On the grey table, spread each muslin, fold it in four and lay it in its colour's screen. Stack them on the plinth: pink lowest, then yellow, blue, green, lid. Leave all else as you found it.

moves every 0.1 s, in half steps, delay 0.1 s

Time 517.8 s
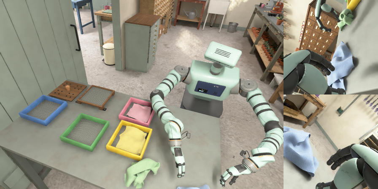C539 R555690346505596473504473404040t513513604i518566605m503566605e535665452 L610696334474590466593533516040t513487604i517435605m504434605e697674400

Le457556514
Le451550517
Le445544520
Le440538521
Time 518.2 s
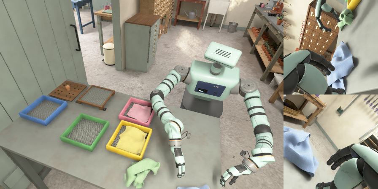C539 R555690346505596473504473404040t513513604i518566605m503566605e535665452 L610696334474590466593533516040t513487604i517435605m504434605e686688404

L500496503e437532521
R501496506 L495498503498500499500e439518518
R500494516502496501500 L482500503498502493500e455498507
R500492526504492501500 L469500503496504489500e464478497
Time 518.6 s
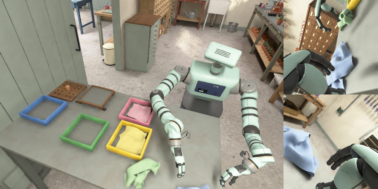C539 R555690346505596473505473404040t513513604i518566605m503566605e534665452 L609697334474591467593532516040t513487604i517435605m504434605e677693408

R499490536506490502500 L456504503495506483500
R500486541507490503500 L448504501495506481500
R499488543509490505500 L446506503495506481500
R499488543509488505500 L446506503495506481500
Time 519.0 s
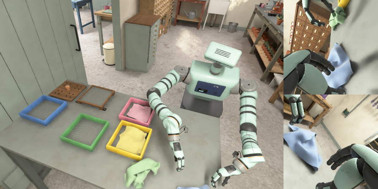C539 R554689355504598479513478403040t513513604i518566605m503566605e528664457 L598699334486593465598519510040t513487604i517435605m504434605e666684407

R499488543507488503500 L448506501495506483500
R500490538507490503500 L453508503495506483500
R501492527506492502500 L465512505497504487500
R502492517 L479518504498502493500
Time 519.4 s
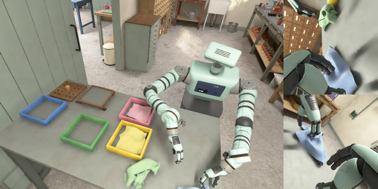C539 R554687362503599483520483404040t513513604i518566605m503566605e525662460 L588702334495593463600508506040t513487604i517435605m504434605e658674407

R504494508502498501500 L487522503
R503496503 L495522506
L501518511
L505516509
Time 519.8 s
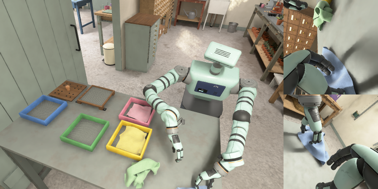C539 R554687363502599484522484404040t513513604i518566605m503566605e524662461 L585708333497593462600506505040t513487604i517435605m504434605e650664410

L505512509
L505506509
hold
hold
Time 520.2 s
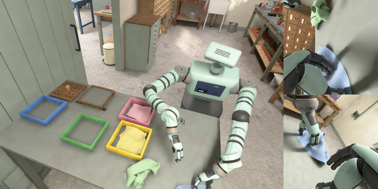C539 R554687363502599484522484404040t513513604i518566605m503566605e524662461 L585710333497593462600506505040t512487604i517435605m504434605e650664410

hold
L508498509498500499500e513530497
L510498513e522552495
L511498514497504500500
L514498514t501500500
